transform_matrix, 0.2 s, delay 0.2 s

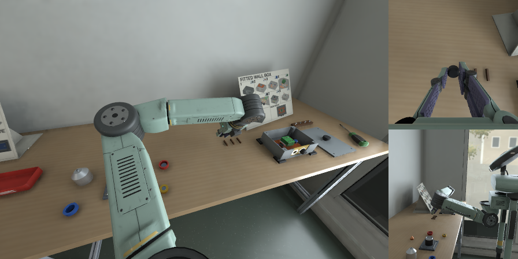R 687 -284 87, 57 0 -82, 1 -100 0, 24. Base. Head -16 37. Camera 239 -23 490, 77 -21 -61, -27 -96 0
matrix: 0.821 0.006 0.571 0.687 0.007 -1.000 0.001 -0.284 0.571 0.003 -0.821 0.087; gripper: 0.024
base: 0.000 0.000 0.000
head: -0.272 0.652

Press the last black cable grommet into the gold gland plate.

matrix: 0.700 -0.001 0.714 0.626 0.003 -1.000 -0.005 -0.364 0.714 0.006 -0.700 0.099; gripper: 0.000
head: -0.271 0.652
